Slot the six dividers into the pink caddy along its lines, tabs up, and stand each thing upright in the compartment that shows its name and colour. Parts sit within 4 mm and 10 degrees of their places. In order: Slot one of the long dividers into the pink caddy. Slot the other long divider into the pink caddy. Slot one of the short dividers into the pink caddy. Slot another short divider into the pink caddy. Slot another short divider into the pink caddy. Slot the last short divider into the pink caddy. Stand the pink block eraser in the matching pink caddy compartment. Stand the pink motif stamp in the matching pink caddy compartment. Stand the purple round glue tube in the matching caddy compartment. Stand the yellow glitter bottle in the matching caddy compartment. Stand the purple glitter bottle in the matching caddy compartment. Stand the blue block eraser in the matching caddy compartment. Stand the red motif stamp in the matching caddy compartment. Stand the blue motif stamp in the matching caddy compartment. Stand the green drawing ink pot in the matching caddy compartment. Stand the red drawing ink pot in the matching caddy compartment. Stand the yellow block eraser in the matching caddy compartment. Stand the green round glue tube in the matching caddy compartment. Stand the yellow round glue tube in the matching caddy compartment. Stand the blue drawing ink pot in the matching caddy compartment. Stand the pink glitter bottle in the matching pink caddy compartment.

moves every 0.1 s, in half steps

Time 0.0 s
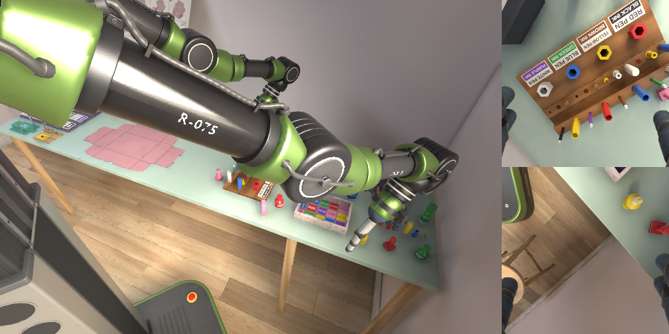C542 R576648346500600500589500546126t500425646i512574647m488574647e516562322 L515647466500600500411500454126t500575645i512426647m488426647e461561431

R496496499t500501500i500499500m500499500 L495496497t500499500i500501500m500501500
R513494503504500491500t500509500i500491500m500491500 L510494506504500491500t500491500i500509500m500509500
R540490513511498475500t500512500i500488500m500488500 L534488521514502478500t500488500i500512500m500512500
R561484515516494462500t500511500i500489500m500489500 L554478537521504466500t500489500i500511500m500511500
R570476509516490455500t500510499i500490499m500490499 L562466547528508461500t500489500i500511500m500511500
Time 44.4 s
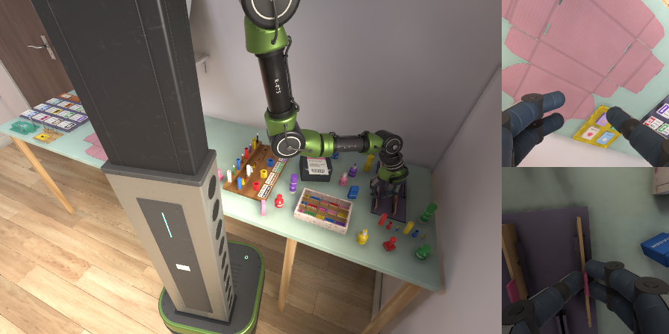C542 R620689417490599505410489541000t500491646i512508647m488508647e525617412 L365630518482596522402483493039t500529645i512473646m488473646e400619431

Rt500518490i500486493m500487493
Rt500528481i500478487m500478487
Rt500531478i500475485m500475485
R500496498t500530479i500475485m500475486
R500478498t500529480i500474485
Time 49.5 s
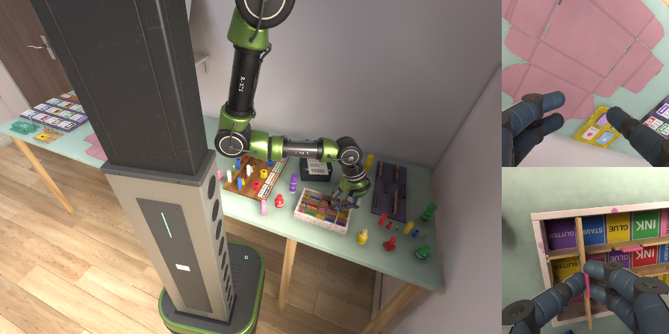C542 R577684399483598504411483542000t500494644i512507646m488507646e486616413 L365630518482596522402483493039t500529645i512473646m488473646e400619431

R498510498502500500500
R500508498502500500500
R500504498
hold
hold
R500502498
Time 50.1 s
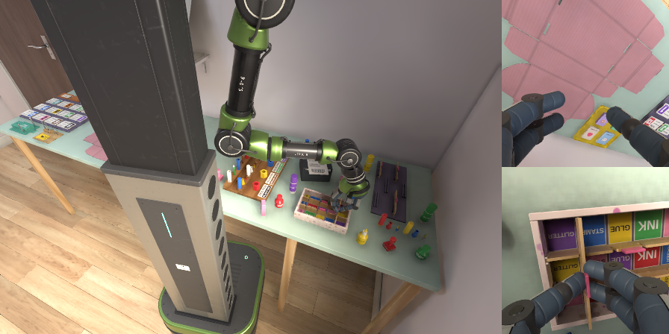C542 R577685399483598505411483542000t500494644i512507646m488507646e486616413 L365630518482596522402483493039t500529645i512473646m488473646e400619431

R500506498
R500508498
R500508498
R500508500t500527483i500473483
R500508500
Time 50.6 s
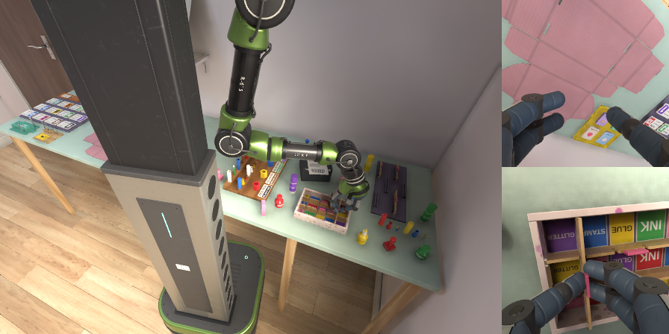C542 R577687399483598505411483542000t500494644i512507646m488507646e486616413 L365630518482596522402483493039t500529645i512473646m488473646e400619431

R500508500
R500508498
hold
hold
hold
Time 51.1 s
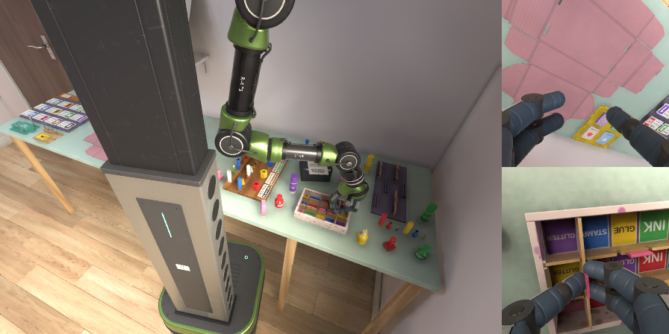C542 R577688399483598505411483542000t500494644i512507646m488507646e486616413 L365630518482596522402483493039t500529645i512473646m488473646e400619431

hold
Rt500514493i500485493m500486493
Rt500501500i500499500m500499500
Rt500499500i500501500m500501500
Rt500498500i500503500m500503500
Rt500497499i500503499m500504499
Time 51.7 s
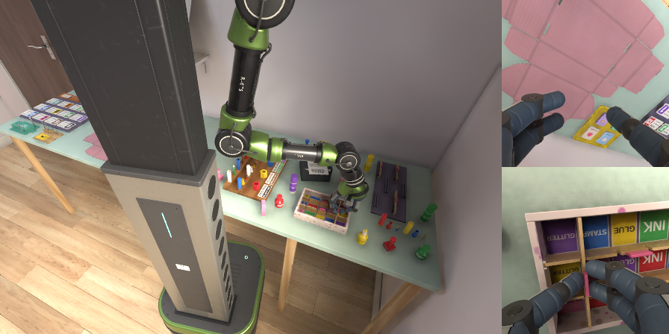C542 R577688399483598505411483542001t500491645i512509647m488509646e486616413 L365630518482596522402483493039t500529645i512473646m488473646e400619431

Rt500495500i500505500m500505500
Rt500495500
hold
hold
Rt500499500i500501500
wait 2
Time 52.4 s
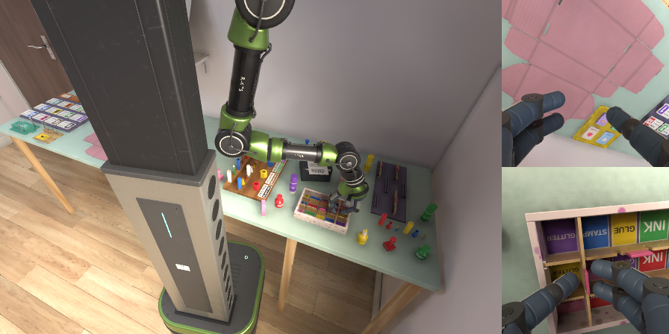C542 R577688399483598505411483542012t500485645i512514647m488514646e486616413 L365630518482596522402483493039t500529645i512473646m488473646e400619431

R500476500
R502452500
R513420503500500498500
R530402507
R561392515500502498500
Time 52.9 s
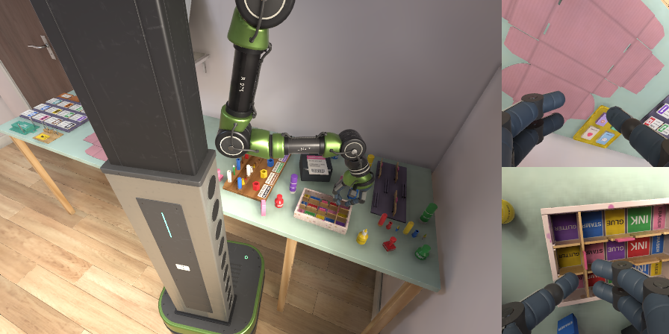C542 R580675400484599504411484542012t500485645i512514647m488514646e487616413 L365630518482596522402483493039t500529645i512473646m488473646e400619431

R589394523502504498500
R614404532502506498500
R627412535502508498500
R634420537501510496500
R636422537499512496500
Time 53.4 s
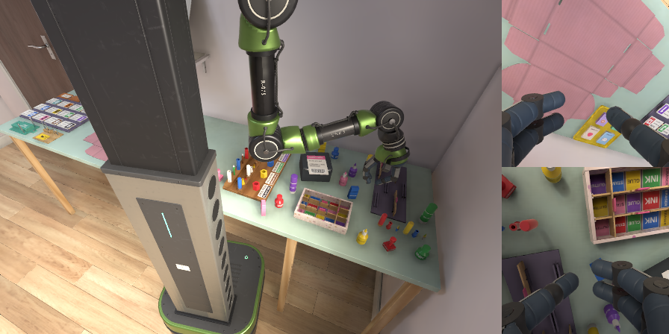C542 R604656406487599506413486547012t500485645i512514647m488514646e510619410 L365630518482596522402483493039t500529645i512473646m488473646e400619431

R636424539499512496500
R636426539499514496500
R636430539501516496500
R633438535501516496500
R613462530501514496500
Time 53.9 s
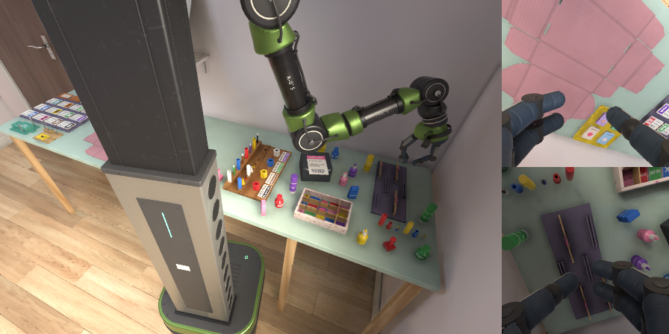C542 R633642414489599506418487556012t500485645i512514647m488514646e540613413 L366630518482596522402483493039t500529645i512473646m488473646e400619431

R587486523499510496500
R550500513499506496500
R522502505
hold
hold
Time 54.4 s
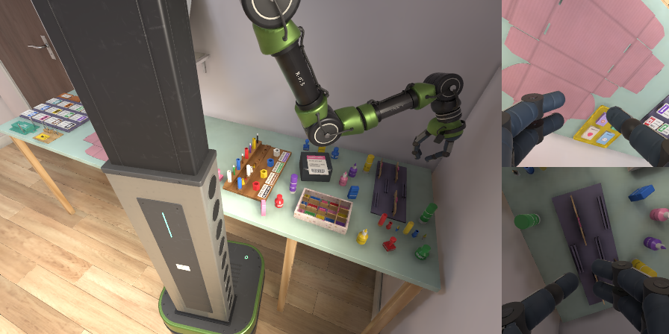C542 R642642417491599506420489559012t500485645i512514647m488514646e551609415 L365630518482596522402483493039t500529645i512473646m488473646e400619431

hold
hold
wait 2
R496496499
hold
hold
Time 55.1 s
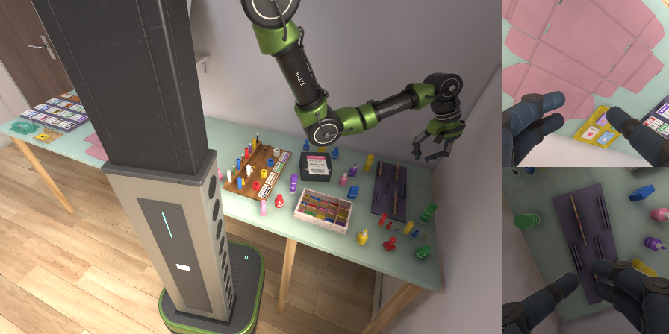C542 R642642417491599506420489558012t500485645i512514647m488514646e550609415 L366630518482596522402483493039t500529645i512473646m488473646e400619431

hold
hold
B498501505
B493503519
B486506537
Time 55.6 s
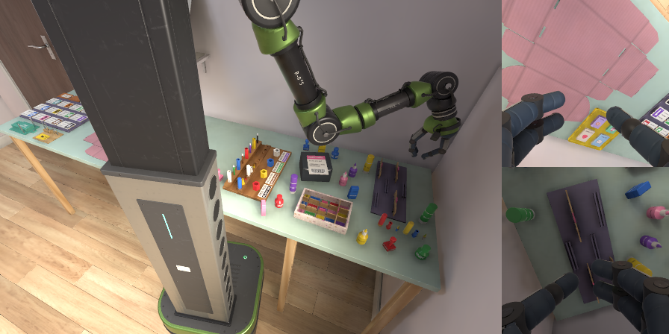C542 R641643423491599506417489555012t500485645i512514647m488514646e549609416 L361630513480596521402482489039t500529645i512473646m488473646e399619429

B481508550
B480509554
B483508547
B488506532
B495502514
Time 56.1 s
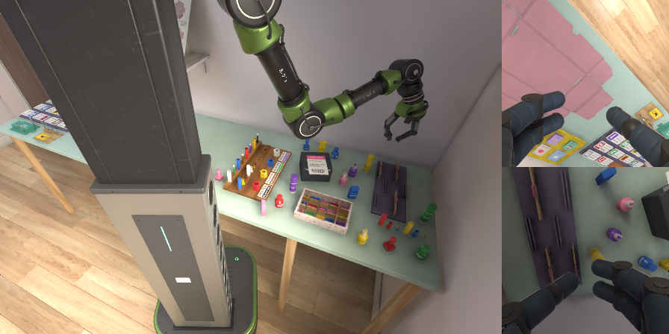C542 R628641444491599505410489542012t500485645i512514647m488514646e540609424 L337630489478596518405483474039t500529645i512473646m488473646e390619412

hold
hold
hold
hold
hold
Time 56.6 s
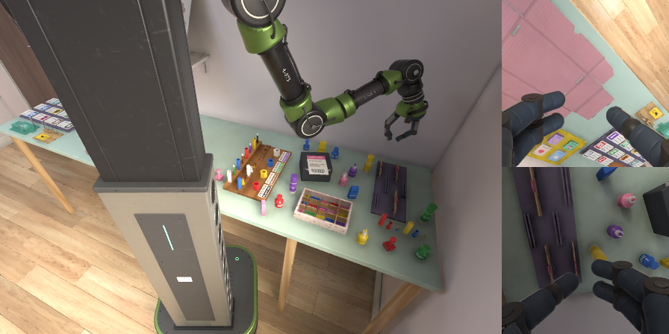C542 R630642445490599504410489542012t500485645i512514647m488514646e540609425 L339630490478596517405483474039t500529645i512473646m488473646e390619411

hold
hold
hold
hold
hold
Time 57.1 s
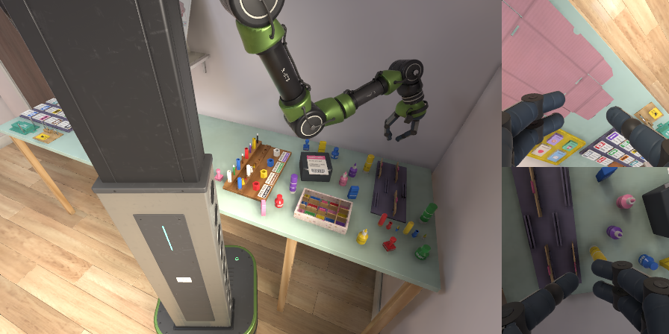C542 R629642445490599505410489542012t500485645i512514647m488514646e540609425 L339630490478596517405483474039t500529645i512473646m488473646e390619411

hold
hold
R497500497 L497502497
R498508498e500510500 L498510498e500510500
R498524498e500526500 L500526498e500526502
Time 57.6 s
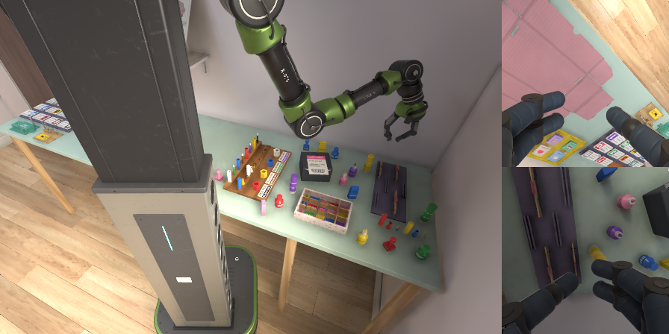C542 R629643445490599505410489542012t500485645i512514647m488514646e540609425 L339631490478596518405483474039t500529645i512473646m488473646e390619411

R498544498e500542500 L500544498e500542500
R498558498e498552500 L498560498e501550496
R500560498e498554500 L498562498e501552496
R498558498e500554500 L498560498e502552498
R498552498e500554500 L497554497e500554500
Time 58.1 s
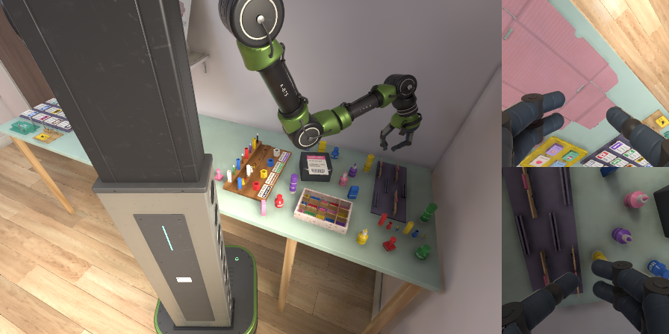C542 R629655445490599505410489542012t500485645i512514647m488514646e539619425 L339642490478596518405483474039t500529645i512473646m488473646e390629411

R498552498e500554500 L497554497e500554500
R498548498e500554500 L498550498e500554502
R500538498e504552501 L500542498e497554507
R500522498e504536501 Le497538507
hold
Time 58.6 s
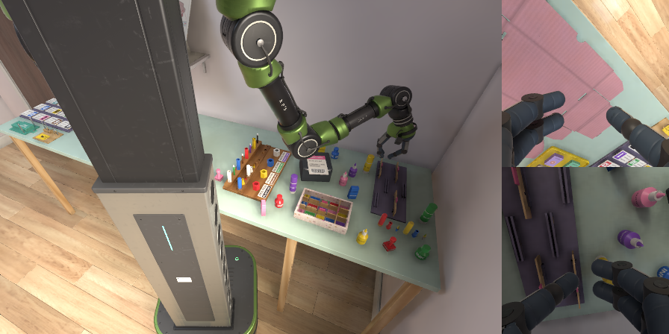C542 R629663445490599505410489542012t500485645i512514647m488514646e540630425 L339651490478596517405483474039t500529645i512473646m488473646e390640411

hold
hold
R522500505
R548504512
R572514520
R581528523
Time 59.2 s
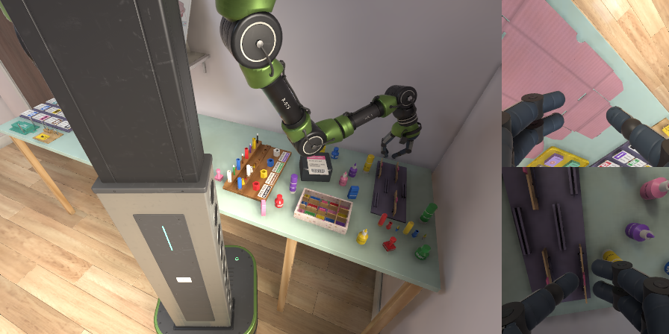C542 R636664447490599504410489542012t500485645i512514647m488514646e546627427 L339651490478596517405483474039t500529645i512473646m488473646e390640411

R588552525 L498500498
R587572523
R570586519
R546588512
R522566505
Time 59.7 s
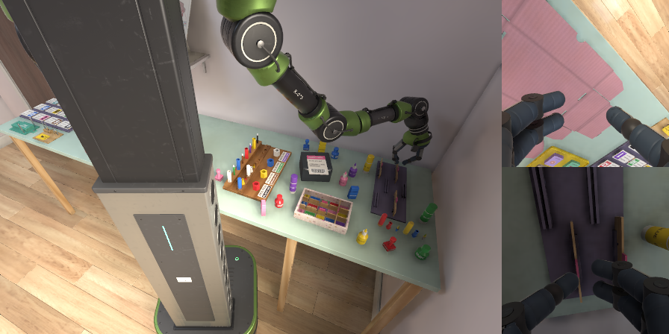C542 R652679452489599504410488542012t500485645i512514647m488514646e560616431 L339651490478596518405483474039t500529645i512473646m488473646e390640411

hold
hold
hold
R498500498
hold
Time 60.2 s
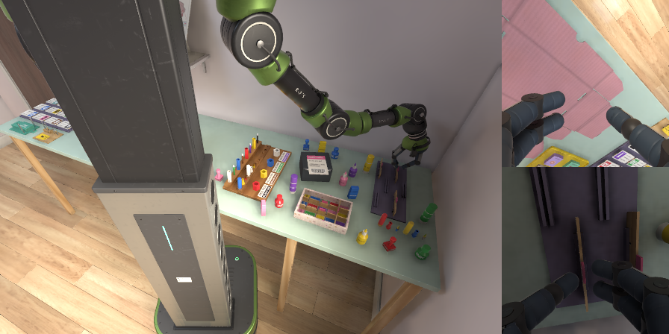C542 R653684452490599505410489542012t500485645i512514647m488514646e561615431 L338651490478596518405483474039t500529645i512473646m488473646e390640411

hold
R500510500
R500524500
R500532500
R498530500
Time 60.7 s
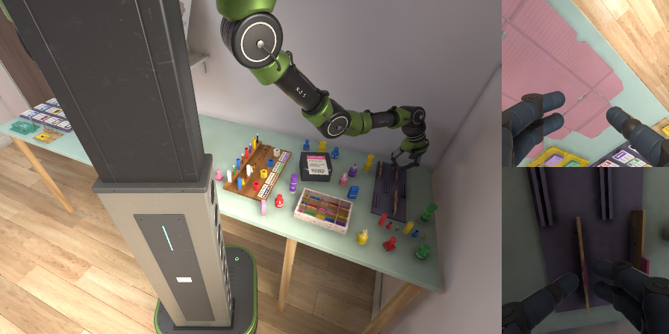C542 R654687452490599505410489542012t500485645i512514647m488514646e562614432 L339651490478596518405483474039t500529645i512473646m488473646e390640411

R498520498
hold
hold
Rt500503500i500496500m500496500
Ri500495500
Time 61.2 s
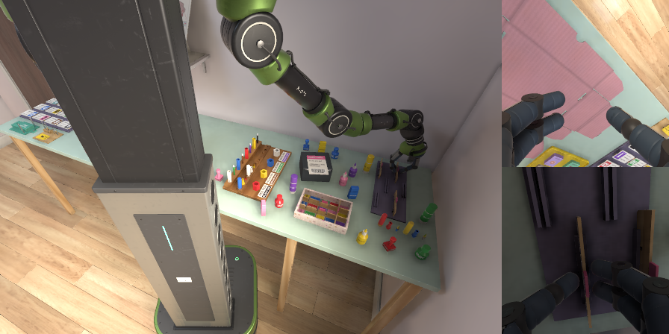C542 R654690452490599505410489542009t500486645i512513647m488513646e563613432 L339651490478596518405483474039t500529645i512473646m488473646e390640411

Rt500504500i500495500m500495500
Rt500504501i500495500m500495500
Ri500495500m500495500
Rt500504500i500495500m500495500
Rt500506497i500496498m500496498
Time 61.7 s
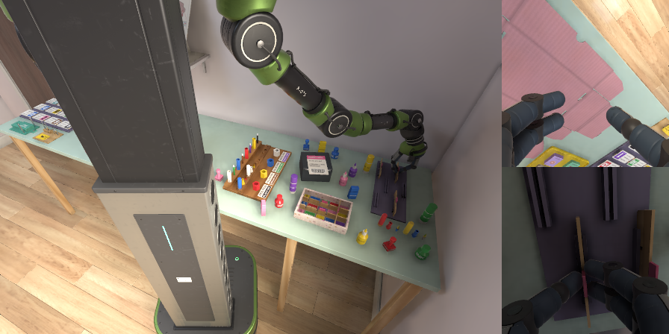C542 R654690452490599505410489542000t500490646i512507647m488507647e563613432 L339651490478596518405483474039t500529645i512473646m488473646e390640411

Rt500518490i500487493m500487493
Rt500528481i500478487m500478487
Rt500530480i500476486m500476486
R500494498i500476486m500476486
R500478498t500528482i500475486
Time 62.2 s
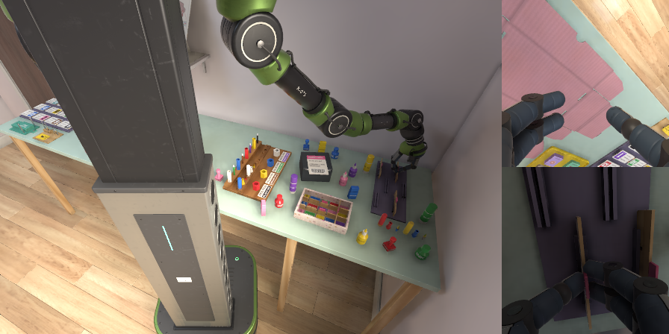C542 R654690452490599505410489542000t500493644i512507646m488507646e563613432 L339651490478596517405483474039t500529645i512473646m488473646e390640411

R500462498m500475486
R498464498
hold
hold
R498496498
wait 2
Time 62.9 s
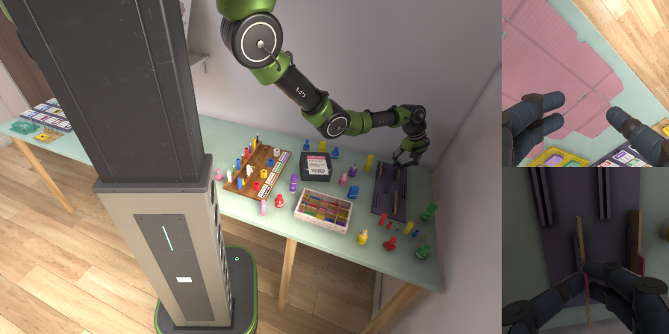C542 R654685452490599505410489542000t500493644i512506646m488506646e561614431 L339651490478596517405483474039t500529645i512473646m488473646e390640411

hold
R486466491
R467438483500498500500
R428428465500496500500
R394436448498494500500
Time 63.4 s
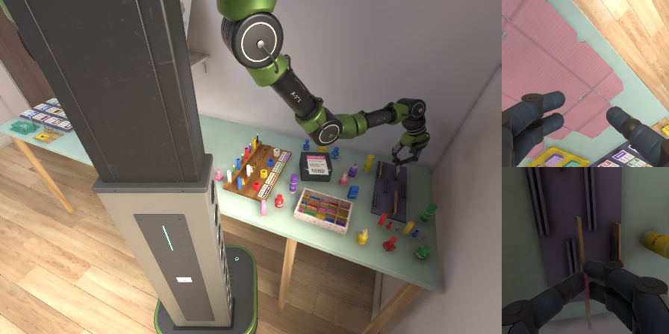C542 R647676449491599504409490541000t500493644i512506646m488506646e556620429 L339651490478596517405483474039t500529645i512473646m488473646e390640411

R366458434498494502500
R354474427497492503500
R350486425
R350492425497494503500
R350494425
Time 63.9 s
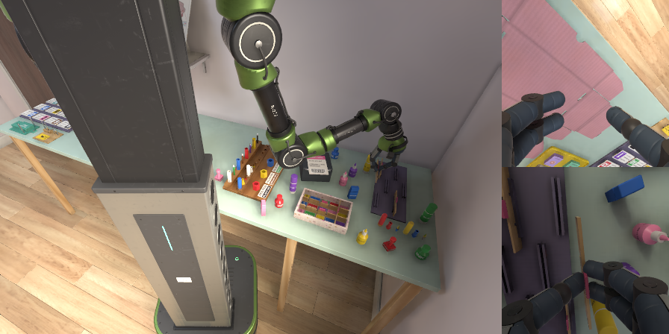C542 R618672435490599502408490537000t500493644i512506646m488506646e529635420 L339651490478596517405483474039t500529645i512473646m488473646e390640411

R350496425497496503500
R349496424
R350496425497498503500
R350496425497502503500
R352496425497504503500t500527483i500475485m500475485
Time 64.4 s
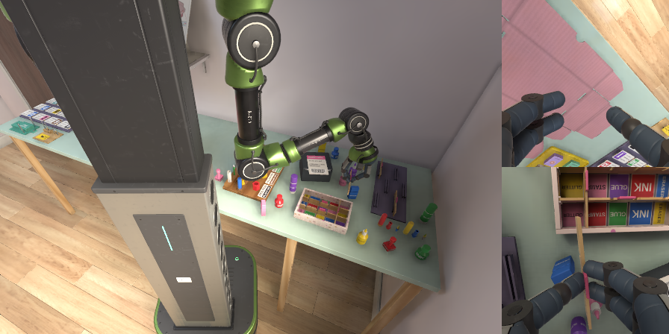C542 R587671419489599500407490536000t500493644i512506646m488506646e499640412 L338651490478596518405483474039t500529645i512473646m488473646e390640411

R352506427497508503500
R359518430497510503500
R385540444497510503500
R419556459498508500500
R456548477498506500500
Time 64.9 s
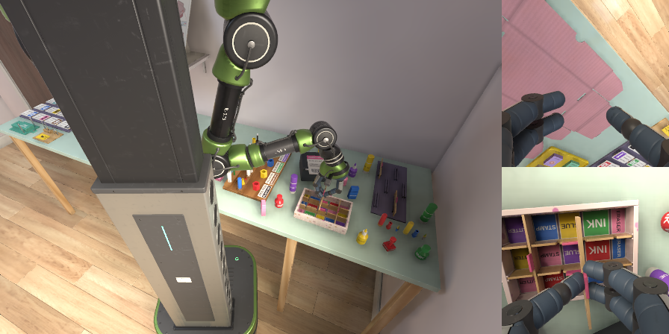C542 R562677407488599499410490542000t500493644i512506646m488506646e470636410 L338651490478596518405483474039t500529645i512473646m488473646e390640411

hold
R495510495
hold
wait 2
R500500500
hold
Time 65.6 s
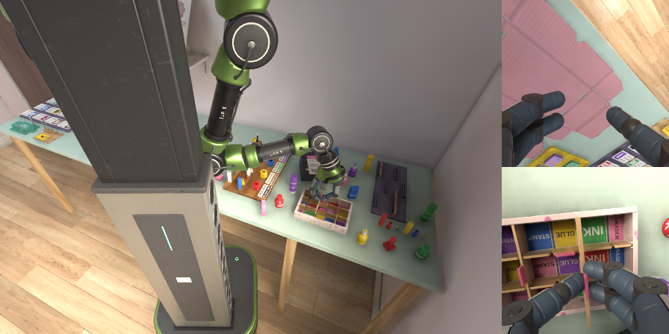C542 R561680407488599499410490543000t500493644i512506646m488506646e466634411 L338651490478596518405483474039t500529645i512473646m488473646e390640411

R500506500503500503500
R502512498503500505500
R502516498
R502516498
R500514498
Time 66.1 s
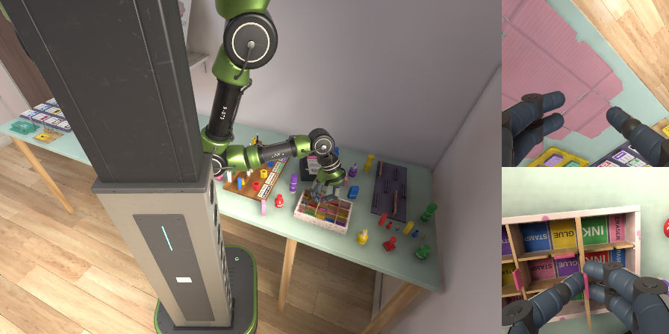C542 R561682407486599500411487543000t500493644i512506646m488506646e468635411 L338651490478596518405483474039t500529645i512473646m488473646e390640411

R500512498
R500508500
R500504502
hold
R502500502502500500500
